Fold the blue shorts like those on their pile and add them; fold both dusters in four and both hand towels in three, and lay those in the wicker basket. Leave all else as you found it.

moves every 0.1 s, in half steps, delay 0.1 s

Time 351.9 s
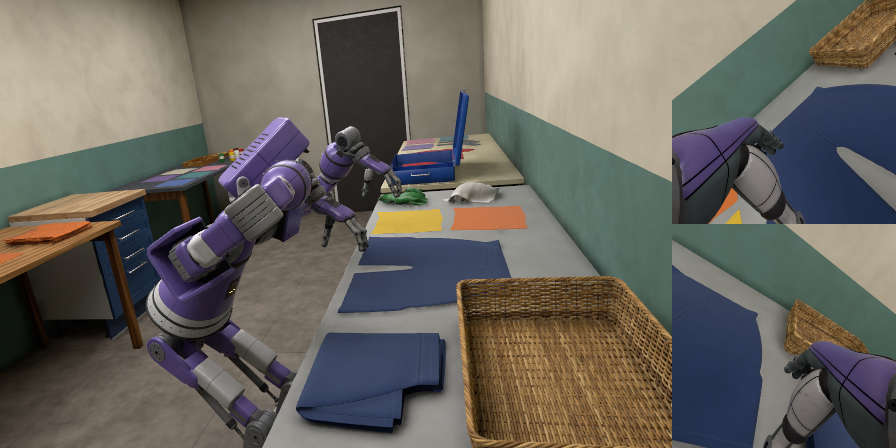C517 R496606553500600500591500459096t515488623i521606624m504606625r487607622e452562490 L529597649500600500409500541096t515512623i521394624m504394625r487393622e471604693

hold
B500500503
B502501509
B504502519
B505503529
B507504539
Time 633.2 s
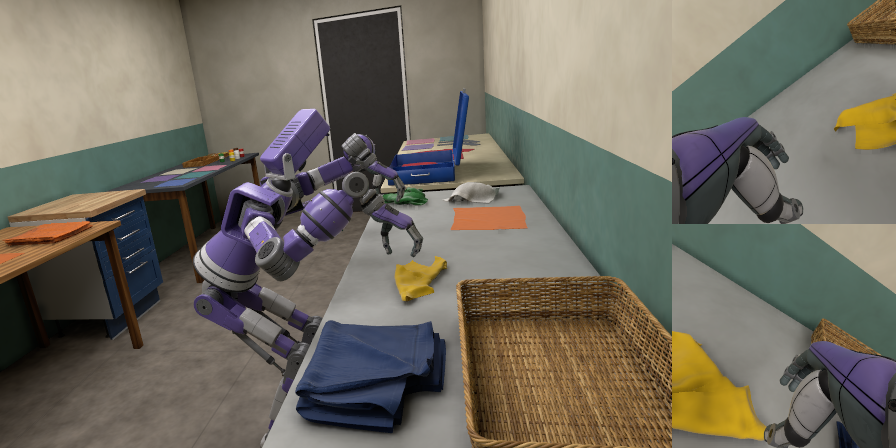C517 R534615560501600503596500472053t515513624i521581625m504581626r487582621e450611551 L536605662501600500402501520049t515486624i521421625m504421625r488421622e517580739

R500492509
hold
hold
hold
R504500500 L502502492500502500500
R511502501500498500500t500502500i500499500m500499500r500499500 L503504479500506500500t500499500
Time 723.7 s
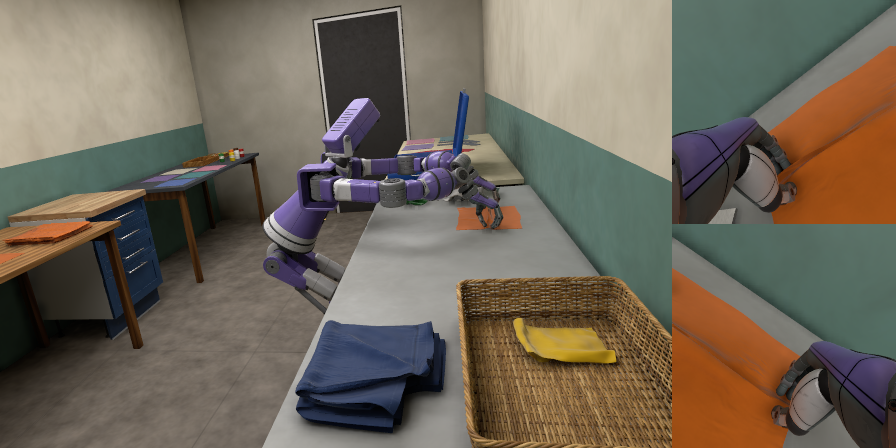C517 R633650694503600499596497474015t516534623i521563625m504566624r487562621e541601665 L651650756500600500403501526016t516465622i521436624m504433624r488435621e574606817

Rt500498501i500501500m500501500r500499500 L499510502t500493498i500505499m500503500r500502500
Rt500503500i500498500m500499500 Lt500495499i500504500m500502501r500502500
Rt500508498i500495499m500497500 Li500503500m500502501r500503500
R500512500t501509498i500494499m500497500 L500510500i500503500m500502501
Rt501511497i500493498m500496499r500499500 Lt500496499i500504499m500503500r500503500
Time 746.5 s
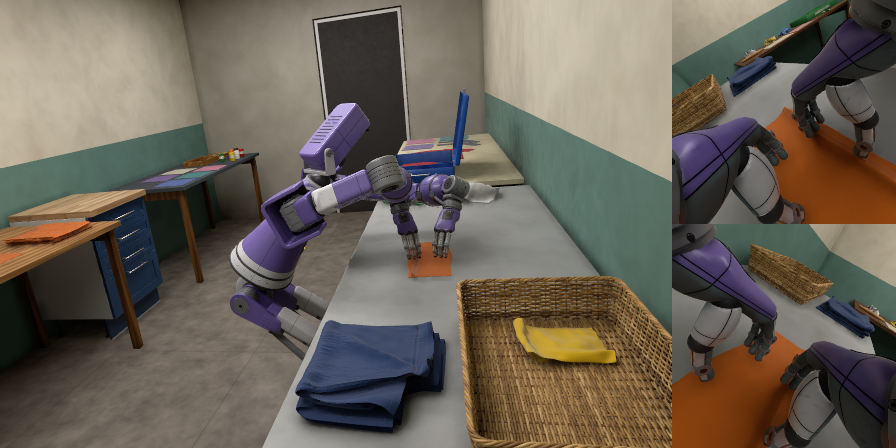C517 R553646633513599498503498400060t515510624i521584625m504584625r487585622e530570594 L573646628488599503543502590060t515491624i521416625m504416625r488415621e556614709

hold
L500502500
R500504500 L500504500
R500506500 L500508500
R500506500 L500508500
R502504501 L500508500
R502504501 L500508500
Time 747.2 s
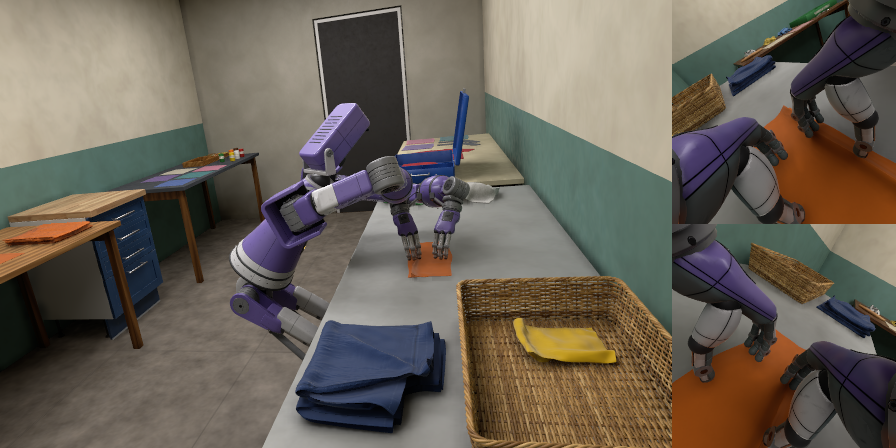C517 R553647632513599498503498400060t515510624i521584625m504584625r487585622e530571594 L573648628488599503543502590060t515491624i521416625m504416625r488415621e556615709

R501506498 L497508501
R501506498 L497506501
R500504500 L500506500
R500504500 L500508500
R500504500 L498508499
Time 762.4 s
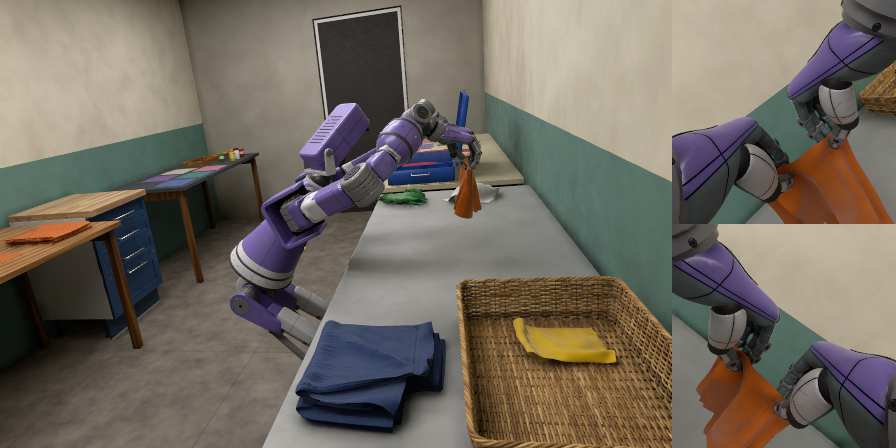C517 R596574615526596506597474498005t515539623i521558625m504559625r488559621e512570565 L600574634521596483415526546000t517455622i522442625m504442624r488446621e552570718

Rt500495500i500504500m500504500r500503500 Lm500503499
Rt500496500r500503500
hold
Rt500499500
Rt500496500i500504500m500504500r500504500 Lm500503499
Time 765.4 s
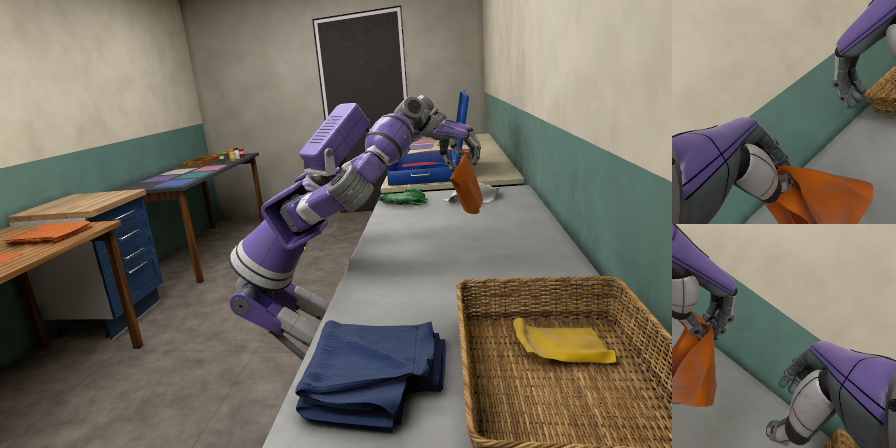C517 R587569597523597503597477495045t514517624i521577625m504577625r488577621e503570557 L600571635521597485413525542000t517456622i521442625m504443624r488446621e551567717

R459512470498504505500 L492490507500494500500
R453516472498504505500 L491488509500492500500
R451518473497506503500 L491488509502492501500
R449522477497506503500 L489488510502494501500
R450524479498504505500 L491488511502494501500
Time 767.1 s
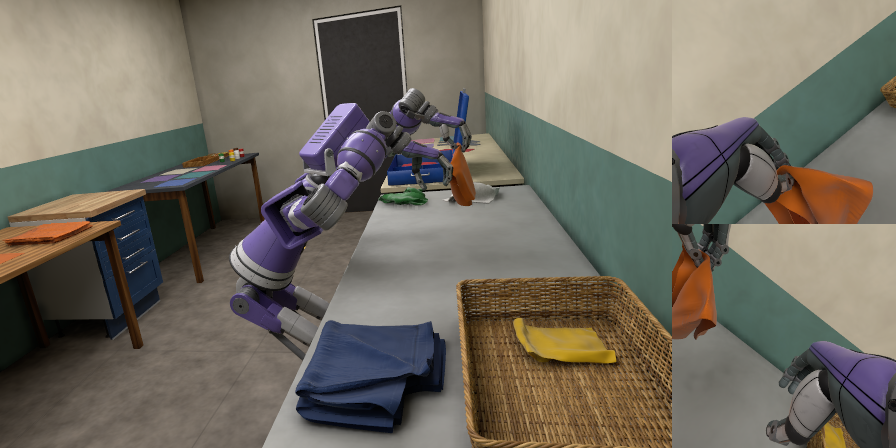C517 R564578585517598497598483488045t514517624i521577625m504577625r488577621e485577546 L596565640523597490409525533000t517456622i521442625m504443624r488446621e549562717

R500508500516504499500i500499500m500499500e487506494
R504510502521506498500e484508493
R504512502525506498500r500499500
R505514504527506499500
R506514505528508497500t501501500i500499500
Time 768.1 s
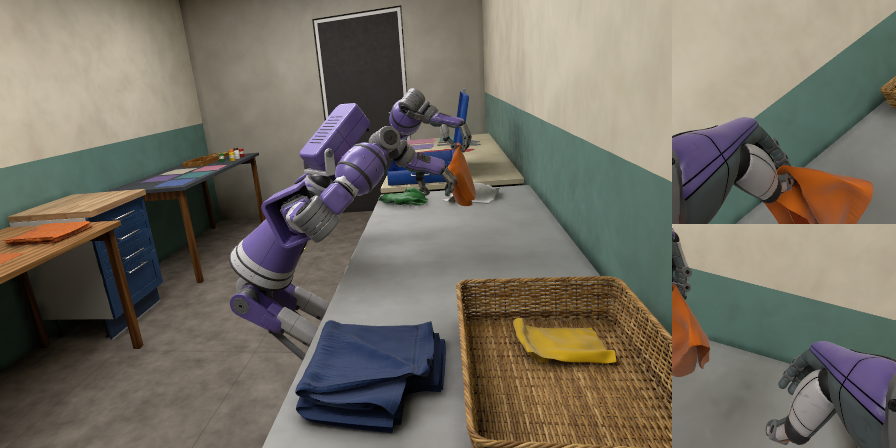C517 R566584588521591535595488472043t515518624i521575625m504576625r488576621e480584542 L596565639523597490409525533000t517456622i521442625m504443624r488446621e549562717

R510516511527506499500
R511516514528508497500i500499500
R513518515529508498500r500499500
R513518515528508497500m500499500
R513518515528508497500
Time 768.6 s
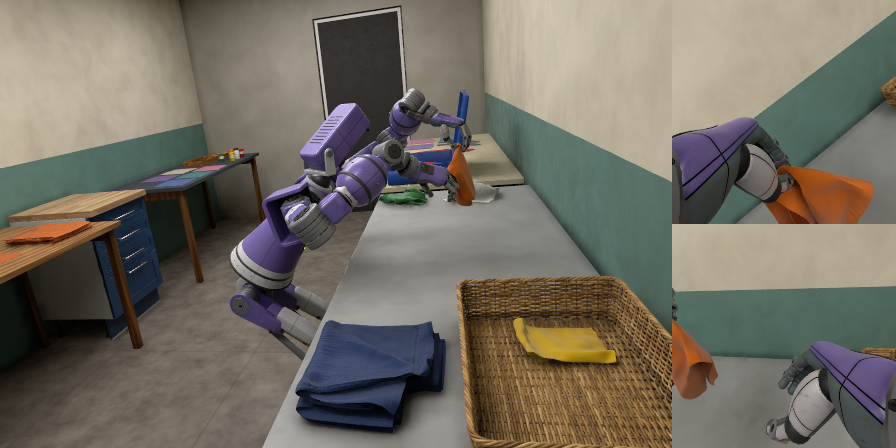C517 R570588593525580555593495464041t515519624i521575625m504575625r488575621e477588541 L596565640522597490409525533000t517456622i521442625m504443624r488446621e549562717

R512520517527506495500
R514520517527506490500
R517520521526508487500
R518520524526508487500
R519520526526508487500
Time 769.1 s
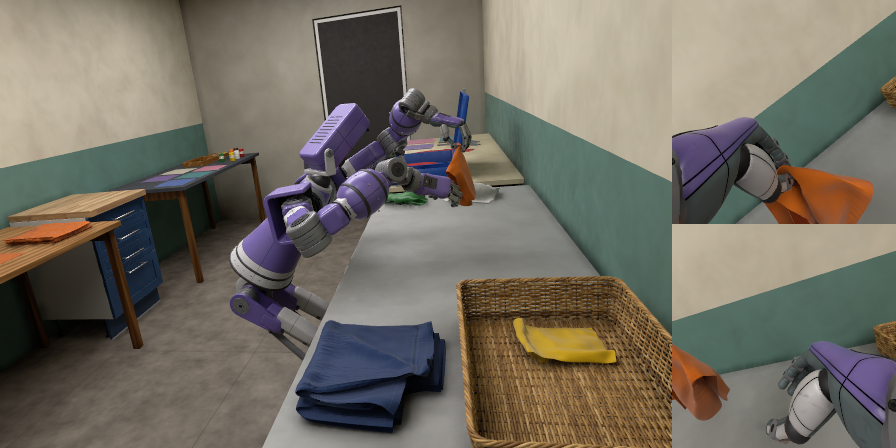C517 R574593598534563570590499457041t515519624i521574625m504574625r488575621e474593540 L596565639522597490409525533000t517456622i521442625m504443624r488446621e549562717

R521522527524506487500
R523522531524506487500e504510500
R524522533526508486500
R525520536525508485500
R524522533524506487500
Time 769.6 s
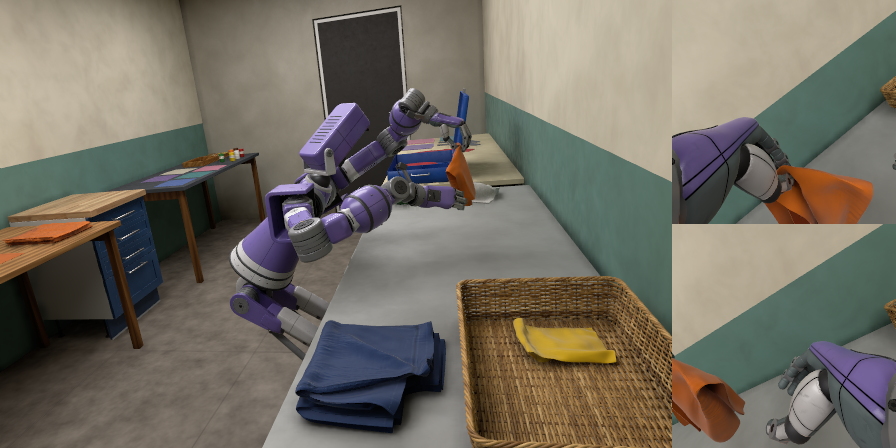C517 R580597606545541580587499452041t515519624i521574625m504574625r488575621e475597540 L596565639523597490409525533000t517456622i521442625m504443624r488446621e549562717

R522518530520504489500
R518514524517504492500
R512508517511504494500
R509504509506504496500
R505502504503502497500
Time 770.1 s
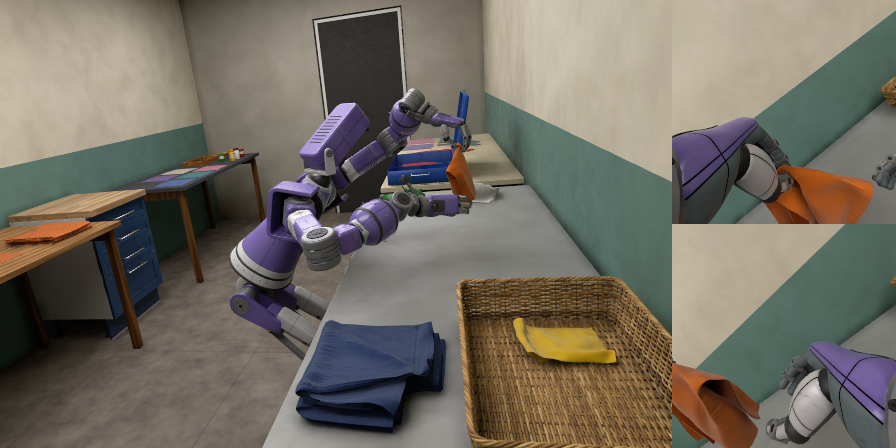C517 R585601614551522583585500448041t515519624i521574625m504574625r488575621e481605542 L596565640522597490409525533000t517456622i521442625m504443624r488446621e549562717

hold
hold
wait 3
L500498500500498500500
R502498501 L500498500500496500500
R503498503503500499500 L498496499500492500500
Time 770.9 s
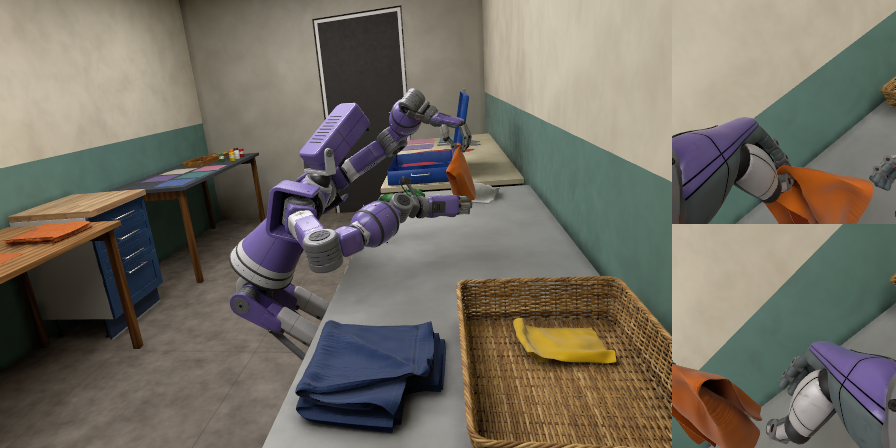C517 R585601614551521583585500448041t515519624i521574625m504574625r488575621e482605542 L596565640523597490409525533000t517456622i521442625m504443624r488446621e549562717

R503496503t500501500 L497496501500490500500
R503496503503500497500 L497494501500490500500
R503494503503500497500 L497494501500488500500
R505496504505498498500 L497494501500488500500
R505494504i500499500 L497494501500488500500
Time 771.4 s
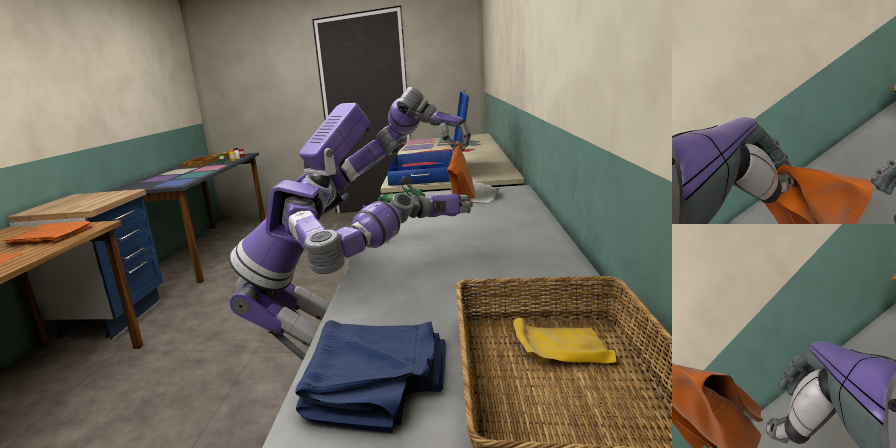C517 R586600615551518584585500448040t515519624i521574625m504574625r488575621e483606543 L595564640523597492406525524000t517456622i521442625m504443624r488446621e548560714

R504496506503500497500 L497494501500488500500
R502494505503500497500 L497494501500486500500
R503496503503500497500r500499500 L497494501500488500500
R505494504503500497500m500499500 L497494501500488500500
R504496506503498497500 L497494501500488500500
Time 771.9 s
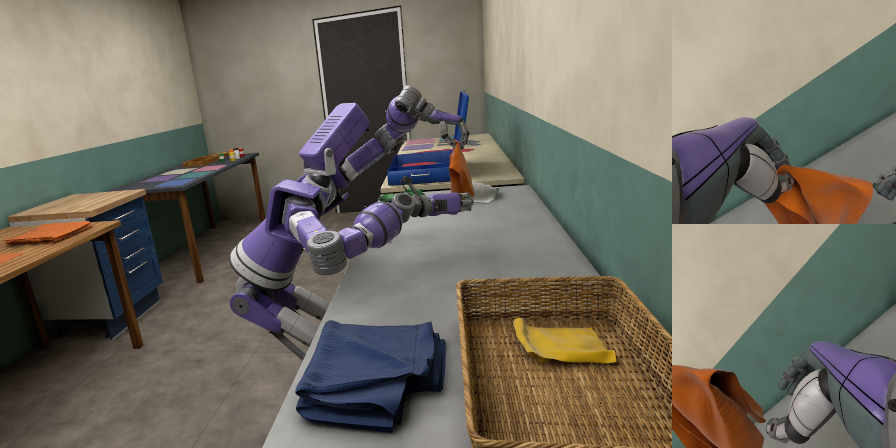C517 R587598616551514585586500448039t515519624i521573625m504574625r488575621e484607543 L594563640524597494404525514000t517456622i521442625m504443624r488446621e547558712

R504494506503498497500 L498494499500488500500
R503494503505500498500 L496494498500488500500
R503496503t500501500 L497494501500486500500
R505496504503500499500 L497494503501486498500
R505494504503498497500 L497494501501488498500
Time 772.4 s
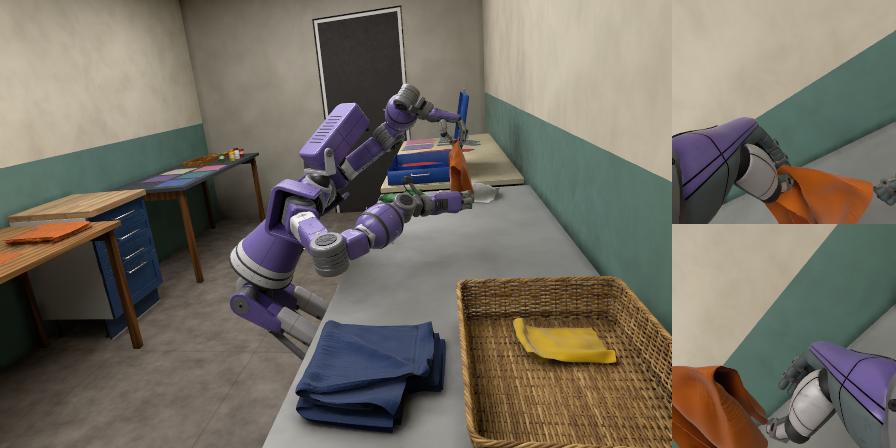C517 R588597618551510585586500449039t515520624i521573625m504573625r488574621e485609544 L594561640524597497403525503000t517456622i521442625m504443624r488446621e546556708

R505494504503498497500 L497494501500488500500
R505496504503500497500i500499500 L498494499500488500500
R504496506503500497500 L497494501500488500500
R502496505505500498500 L497492501500488500500
R503494503r500499500e506514505 L497492501500488500500
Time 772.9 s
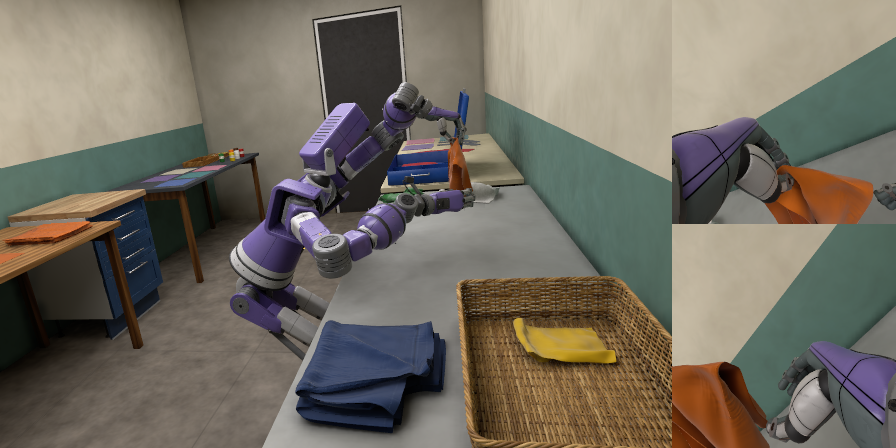C517 R589595619550506586586500450038t515520624i521573625m504573625r488574621e487611545 L593559641525597500404525491000t517456622i521442625m504443624r488446621e544553704

R505494504503498497500m500499500e508518506 L498494499500488500500
R505496504503498497500e508516506 L497496501500488500500
R502496505503500497500e506516505 L497494501502488501500
R502494505503500497500e505512504 L497492501500488500500
R503496503e505510504 L497494501500490500500
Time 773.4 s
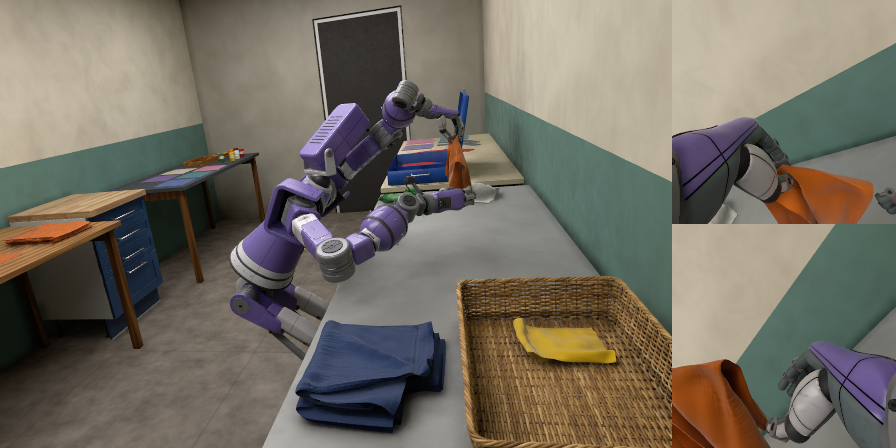C517 R590594620550502587587500450037t515520624i521573625m504573625r488573621e489615546 L592557641525597503405525480000t517456622i521442625m504443624r488446621e542552700

R504496502503500499500e505508504 L498496499500492500500
Rt500501500e505510504
R501498503 L500500500500496500500
hold
hold
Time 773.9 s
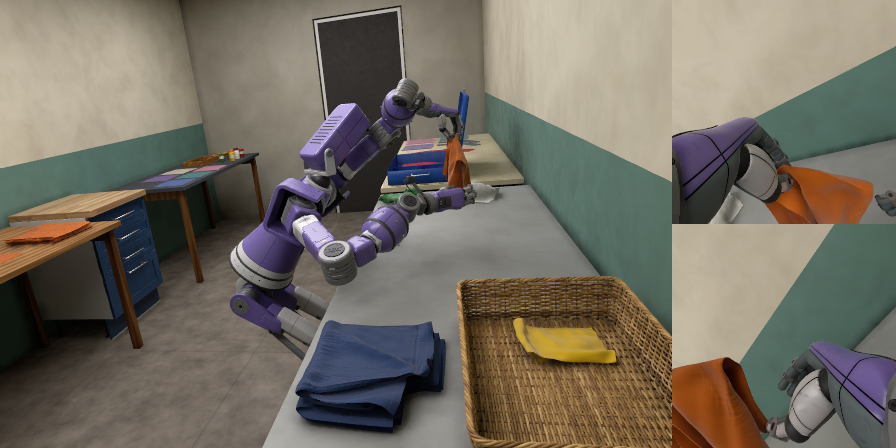C517 R590593621550501587587500450037t516521624i521573625m504573625r488573621e490617547 L592557641524597504406525475000t517456622i521442625m504443624r488446621e541551698

hold
hold
hold
hold
hold
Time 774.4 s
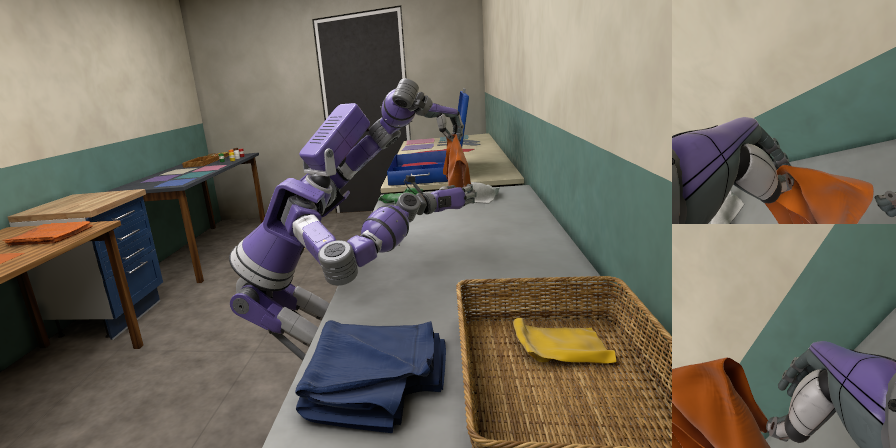C517 R591593621550501587587500450036t516521624i521573625m504573625r488573621e490617547 L592557641524597504406525475000t517456622i521442625m504443624r488446621e541551698

hold
hold
hold
hold
hold
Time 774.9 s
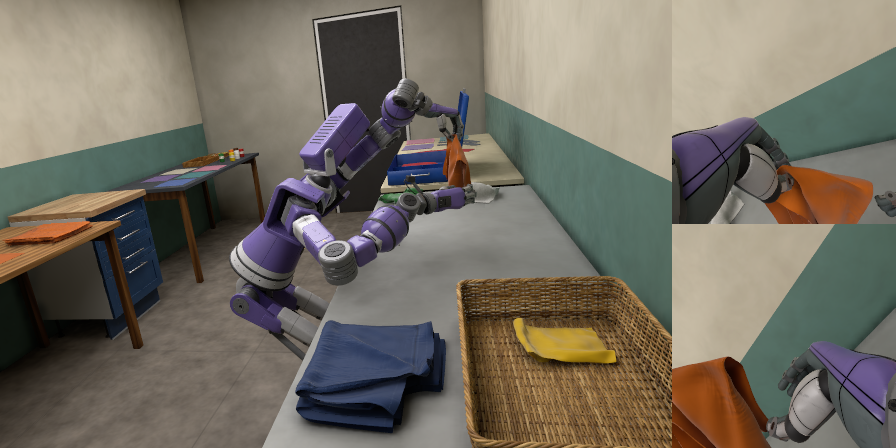C517 R591593621550501587587500450036t516521624i521573625m504573625r488573621e490617547 L592557641524597504406525475000t517456622i521442625m504443624r488446621e541551698

hold
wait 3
R501500503
R504502506i500499500
R507502510i501500500r500499500
R509500513t500505500i500498500m500499500
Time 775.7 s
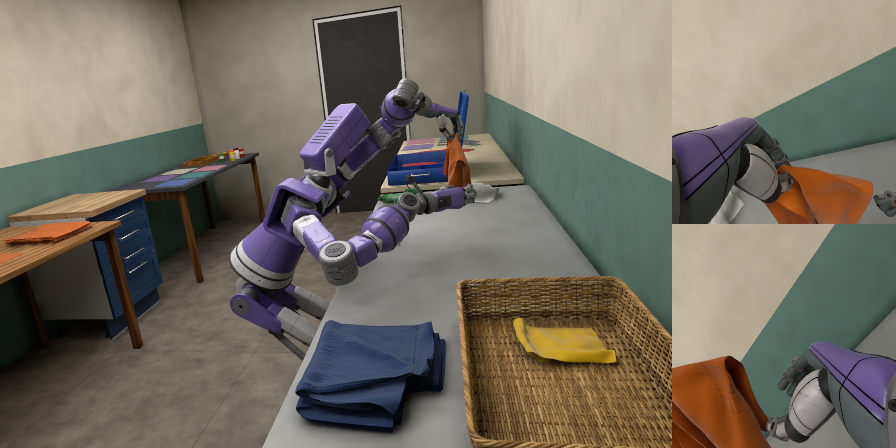C517 R591593622550501587587500450036t516521624i521572625m504573625r488573621e491617547 L592557641524597504406525475000t517456622i521442625m504443624r488446621e541551698

R509500513t499502500i500499500
R510500516t500504500i500497500m500499500
R510502516t499500500i499500500r500499500
R510500518t500499500i499500500m500499500
R510500518501498498500t500499500i500501500
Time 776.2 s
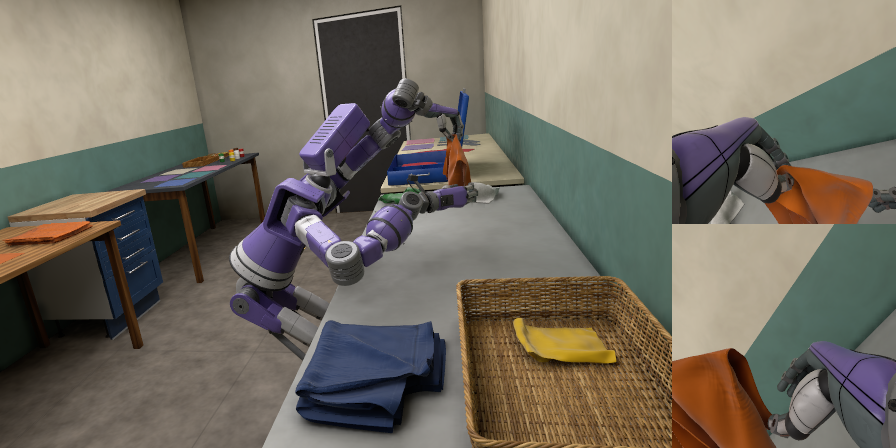C517 R593593625550501587587500450031t515525624i521570625m504572625r488572621e495619550 L592557641524597504406525475000t517456622i521442625m504443624r488446621e541551698

R510500518i501500500m500499500
R512502517r500499500
R510502516i500499500m500499500
R510502516i499500500m501500500r500498500
R509500513t500505499i500497500m500499500r500495500
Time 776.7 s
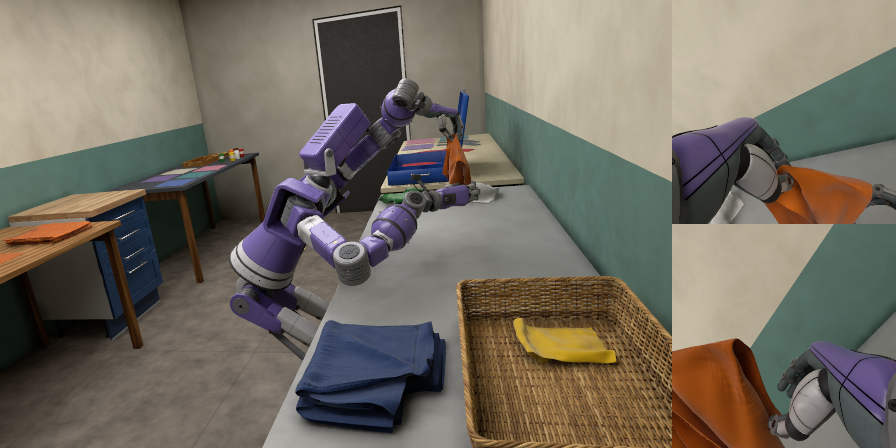C517 R596593630549500587587500451032t515524624i521570625m504570625r488571621e499621553 L592557641524597504406525475000t517456622i521442625m504443624r488446621e541551698

R508500512t500501500i500499500r499500500e511514514
Re508516512
R503502503
R502502501t500499500r500501500 L500500500
hold
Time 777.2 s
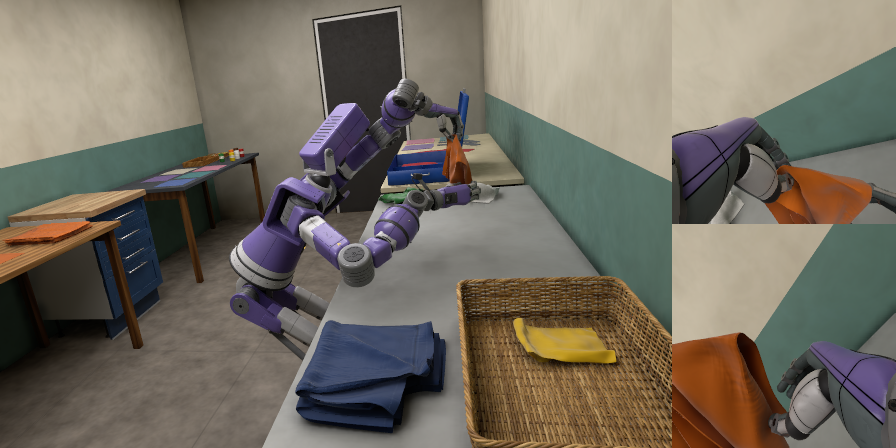C517 R598594632549500587587500451029t515525624i521569625m504569625r487570621e502623556 L592557641524597504406525475000t517456622i521442625m504443624r488446621e541551698

hold
hold
hold
hold
hold
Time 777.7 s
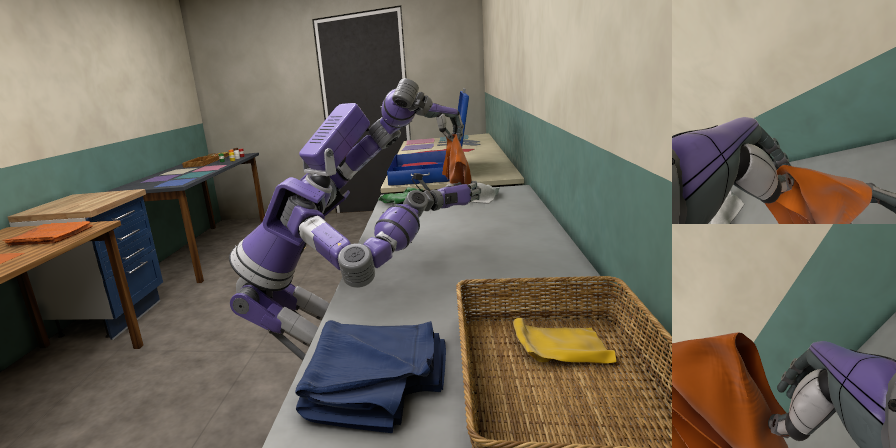C517 R598594633549500587587500451030t515525624i521569625m504569625r487570621e502623556 L592557641524597504406525475000t517456622i521442625m504443624r488446621e541551698

hold
R502498501
R504498500
R506496501
R508496502
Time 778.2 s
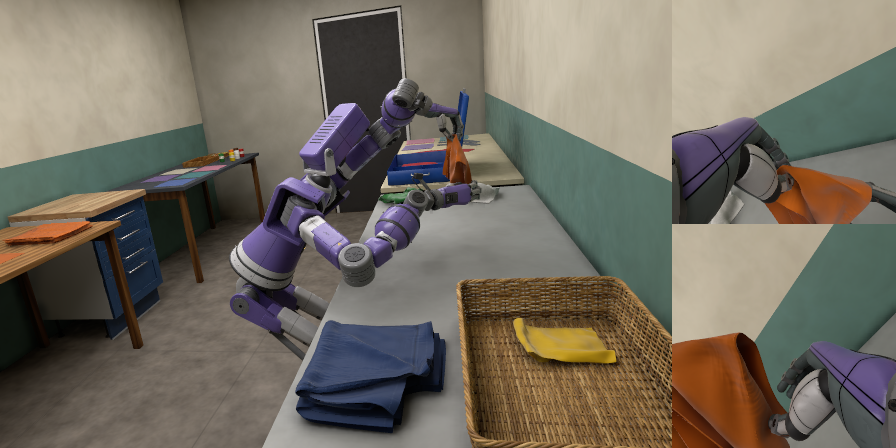C517 R598593633549500587587500451030t515525624i521569625m504569625r487570621e502623556 L592557641524597504406525475000t517456622i521442625m504443624r488446621e541551698

R508494506501500503500
R507494508
R507494510
R505496509
R503498508
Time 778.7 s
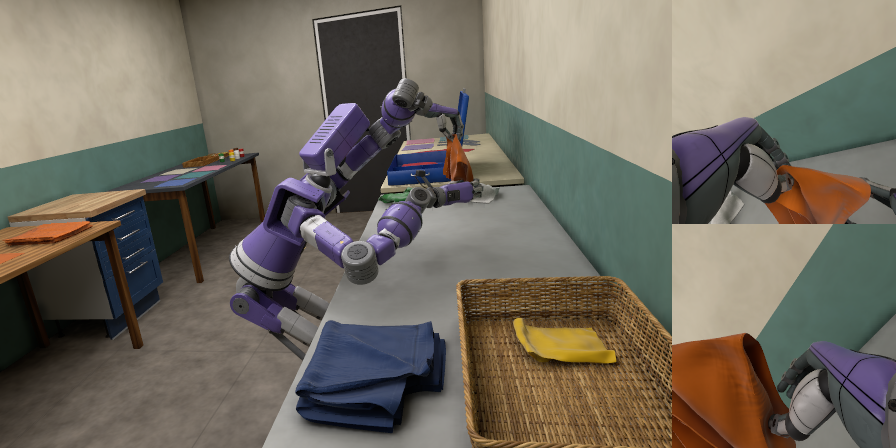C517 R600592634549500587587501451030t515525624i521569625m504569625r487570621e505622558 L592557641524597504406525475000t517456622i521442625m504443624r488446621e541551698

R502498505
hold
hold
R499500502
hold
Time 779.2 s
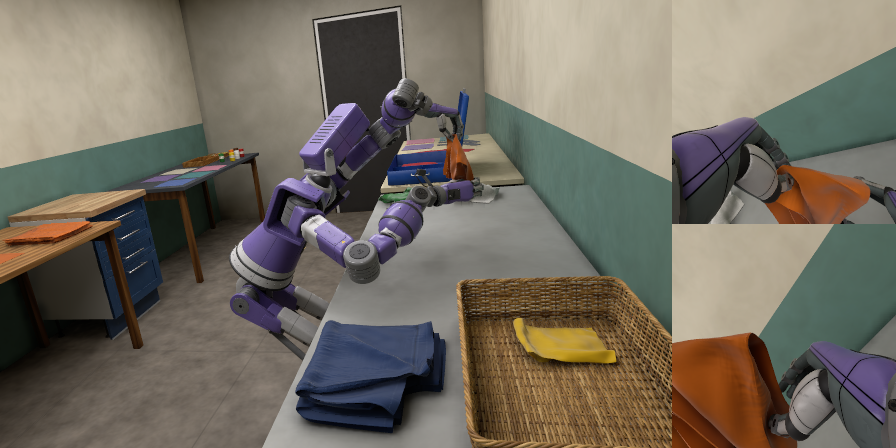C517 R600592635549500587587501451030t515525624i521569625m504569625r487570621e506622558 L592557641524597504406525475000t517456622i521442625m504443624r488446621e541551698

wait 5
R501500498t500502500i500498500r500495500
Rt501509498i500495499m500498499r500494500
R501500498t501516496i500491498m500495499
R501500498t502519494i500490497m500494498r500497500
Rt501513496i500492498m500495499r500498500
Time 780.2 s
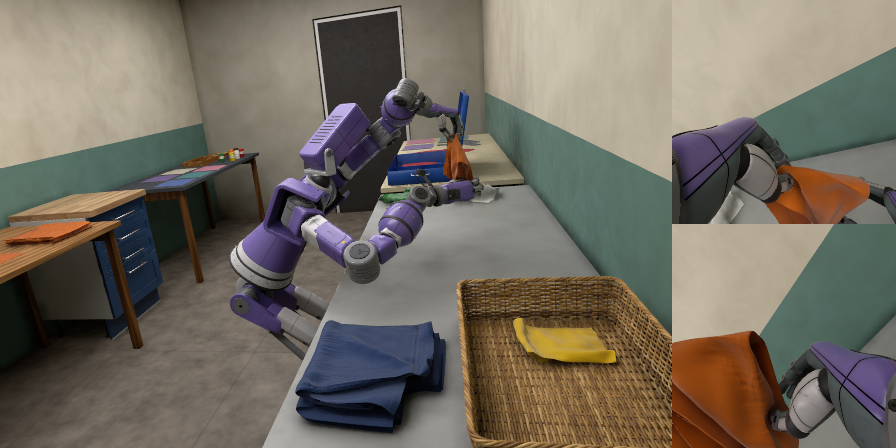C517 R601592635549500587587501451014t516536622i521562624m504566624r487564621e506622558 L592557641524597504406525475000t517456622i521442625m504443624r488446621e541551698

R501500498t501508498i500495499m500496499r500497500
R501498498499502497500i500497500
Rt500504499i499495499m500497500r500497500
R500500500500500500500t500505499m500497500r500497500
Ri500494498m500497500r500497500
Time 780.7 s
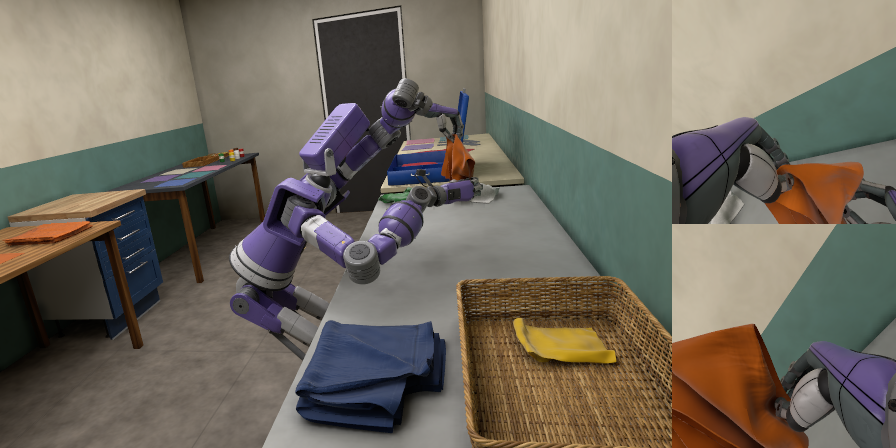C517 R601591635550500587587499450001t517544620i521558624m504561623r487561621e506623558 L592557641524597504406525475000t517456622i521442625m504443624r488446621e541551698

R501500498t500506498i500493498m500497500r500497500
R501500498t500507498i500492498m500497500
R501500498r500498500
R501500498t500508497i500492497m501497499r500498500
Ri500491497m501496499r500498500
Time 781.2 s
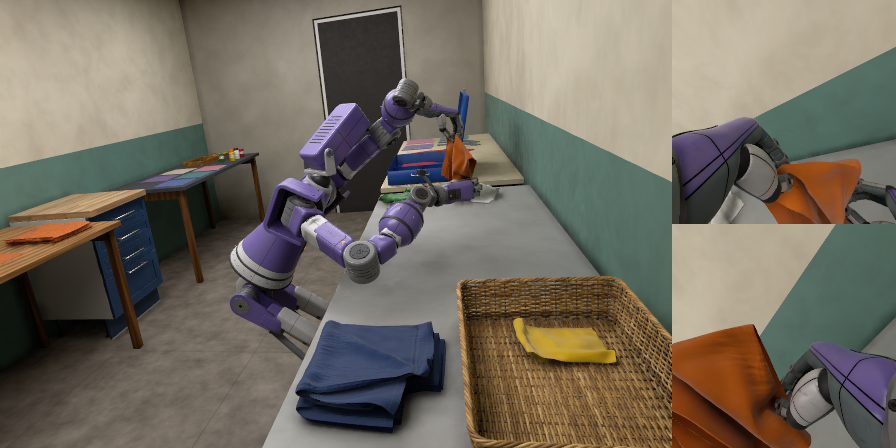C517 R601591634550500587587500450000t517544621i521558624m504559624r487557621e506622558 L592557641524597504406525475000t517456622i521442625m504443624r488446621e541551698

Rt500509497
Rm500496499
Ri499490497r500499500
Rt500510496m500495498r500498500
hold
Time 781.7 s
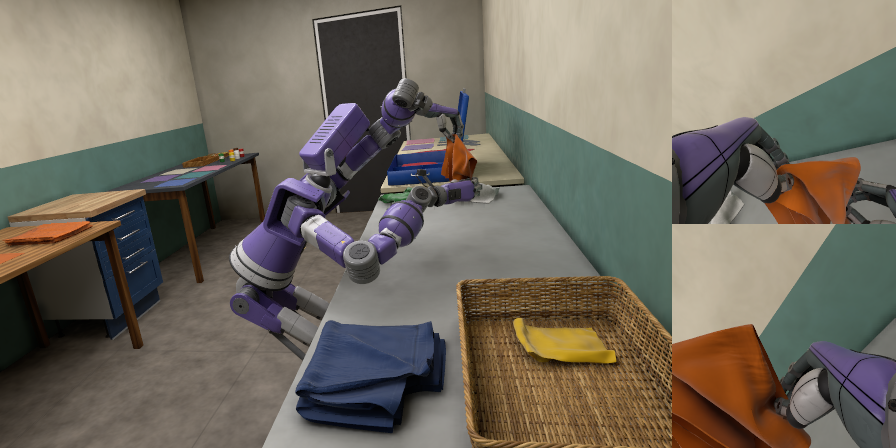C517 R601591634550500587587500450000t517544621i521558625m504558625r487555621e506622558 L592557641524597504406525475000t517456622i521442625m504443624r488446621e541551698

Ri499489496
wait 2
Rm500495498
hold
R501500498
R500498496
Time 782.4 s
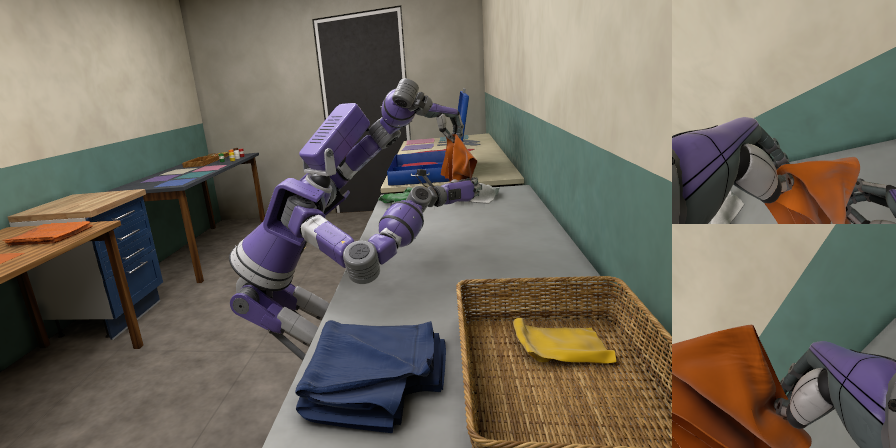C517 R601591634549500587587500451000t516544621i520558625m504558625r487553621e506622558 L592557641524597504406525475000t517456622i521442625m504443624r488446621e541551698

R502496492
R502494486
R502494481
R504492477
R505492476
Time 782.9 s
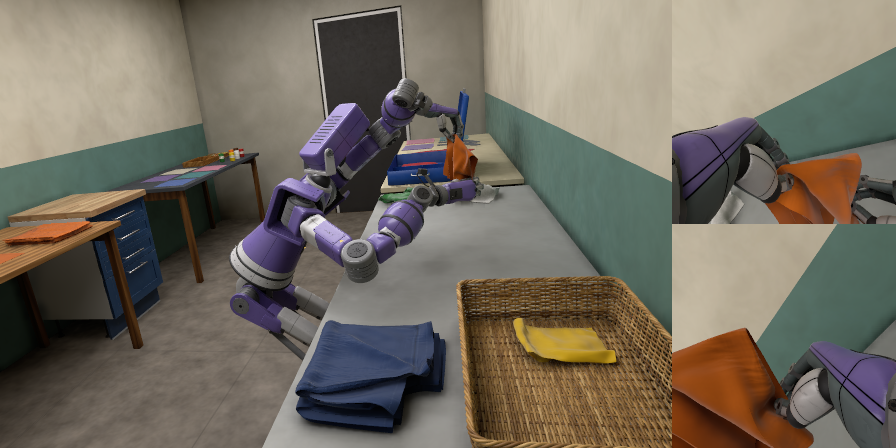C517 R601590631549500587587500451000t516544622i520558625m504558625r487553621e505621557 L592557641524597504406525475000t517456622i521442625m504443624r488446621e541551698

R505492476
R505494476
R504492477t501511496
R503494484
R501496489
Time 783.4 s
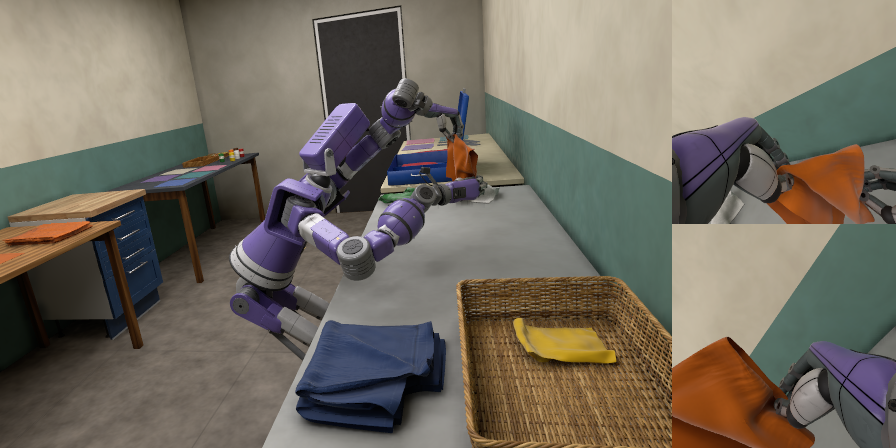C517 R603588625550500587587500450000t517544622i520558625m504558625r487553621e502617554 L592557641524597504406525475000t517456622i521442625m504443624r488446621e541551698

Rr500499500
Ri500488496m500494498
hold
Rt501511495
Rt500512495
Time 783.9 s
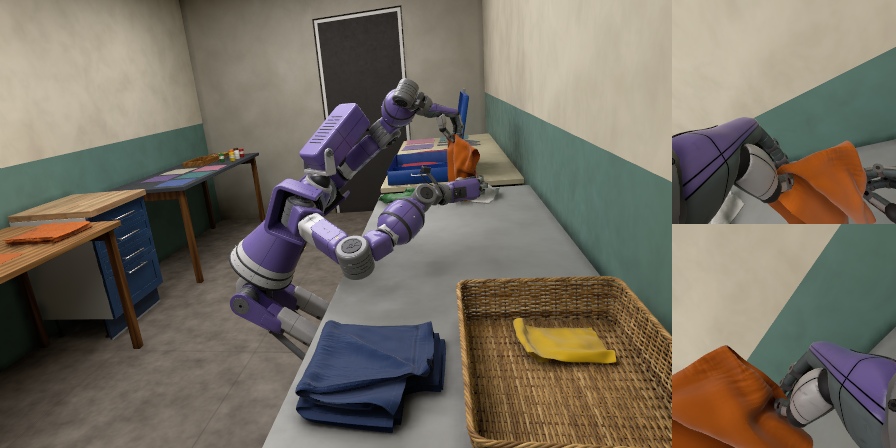C517 R603588624550500587587500450000t517544622i521557626m504557625r487552621e502617553 L592557641524597504406525475000t517456622i521442625m504443624r488446621e541551698

Rr500499500
hold
hold
hold
hold
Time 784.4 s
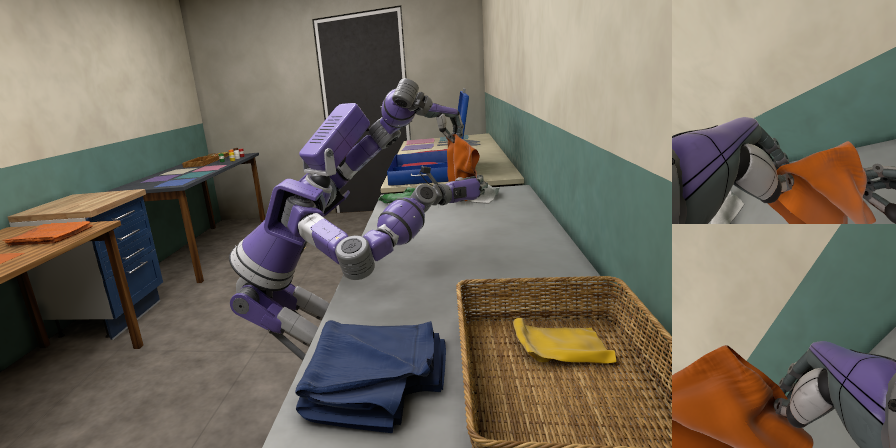C517 R603588624550500587587500450000t517544622i521557626m504557625r487551621e502617553 L592557641524597504406525475000t517456622i521442625m504443624r488446621e541551698

hold
hold
hold
hold
hold
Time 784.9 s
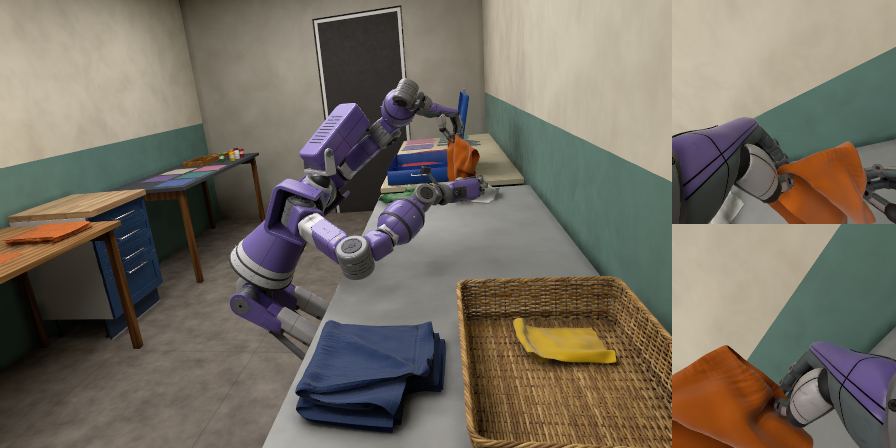C517 R603588624550500587587500450000t517544622i521557626m504557625r487551621e502617553 L592557641524597504406525475000t517456622i521442625m504443624r488446621e541551698

hold
hold
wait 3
R503500497498498499500
R506498496497498501500
R511494494495496502500
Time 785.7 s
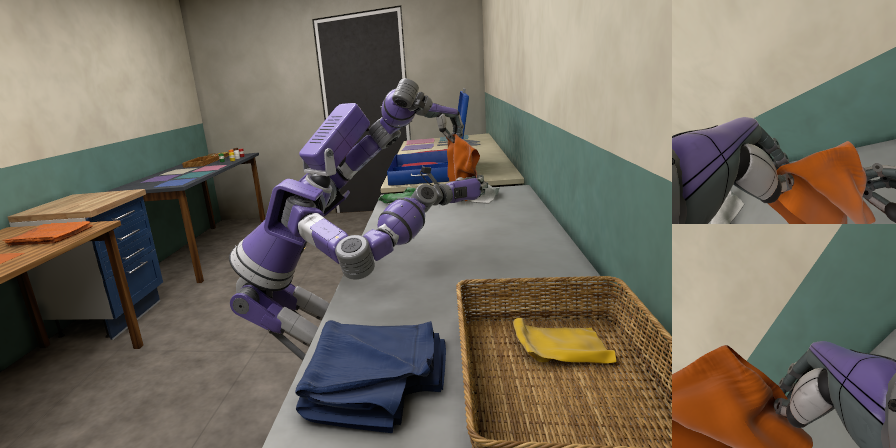C517 R603588624549501587587499451000t517544622i521557626m504557625r487551621e502616553 L592557641524597504406525475000t517456622i521442625m504443624r488446621e541551698

R517490492491494505500
R520486489489492506500
R523482488488492508500
R526480487488492508500
R525478489486492507500
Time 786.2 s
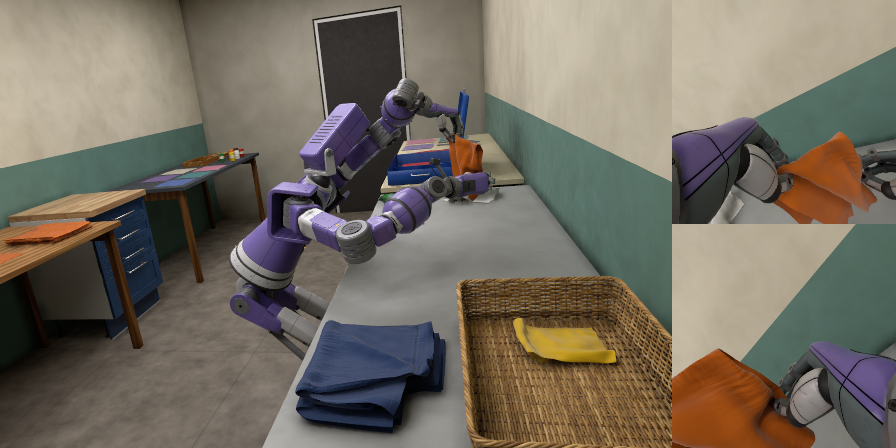C517 R608585621543511590590500457000t517544622i521557626m504557625r487551621e504605552 L592557641524597504406525475000t517456622i521442625m504443624r488446621e541551698

R523476493489494504500
R520474496495496502500e517470512
R520476496e515478511
R518474495
R514478498
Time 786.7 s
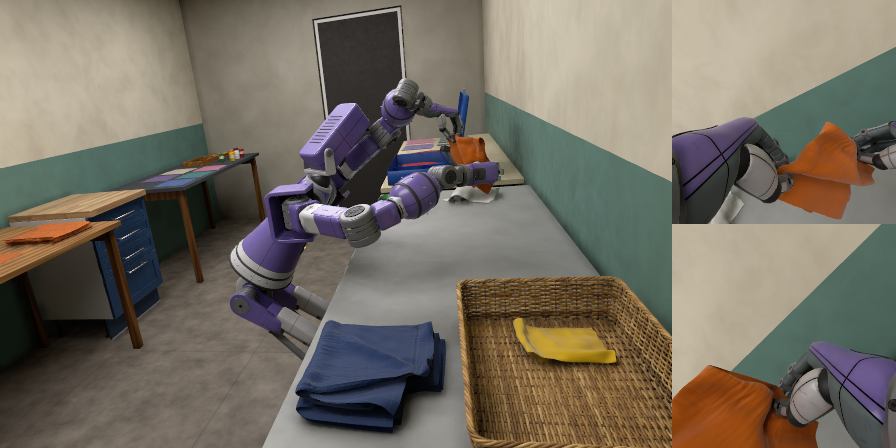C517 R614578620539517590592499460000t517544622i521557625m503557625r487551621e508594555 L592557641524597504406525475000t517456622i521442625m504443624r488446621e541551698

R510478498
R505486498
R504492500
R503496499
hold
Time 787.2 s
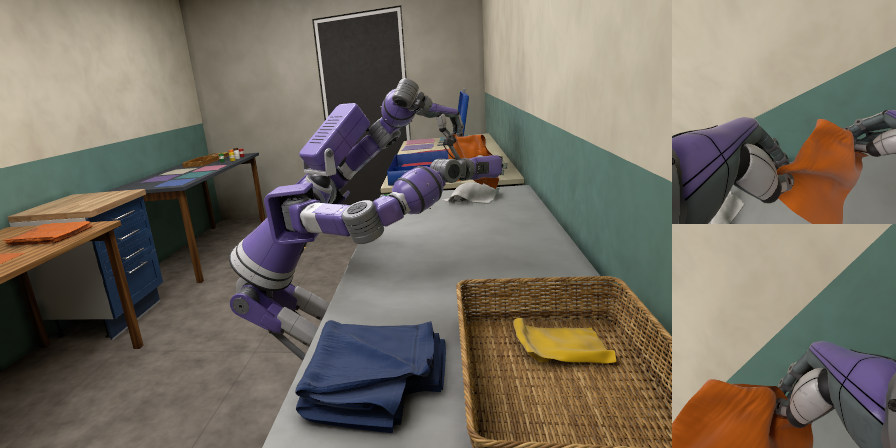C517 R616575620539517590592499460000t517544622i521557625m503557625r487551621e510593556 L592557641524597504406525475000t517456622i521442625m504443624r488446621e541551698

hold
hold
hold
hold
hold
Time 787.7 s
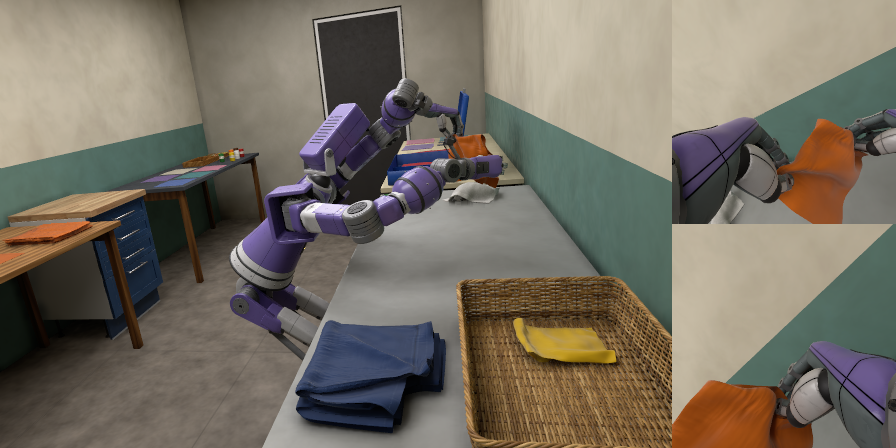C517 R616575619539517590592499460000t517544622i521557625m503557625r487551621e510593556 L592557641524597504406525475000t517456622i521442625m504443624r488446621e541551698

hold
hold
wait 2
R499502502
R497506501
R495512502503502499500
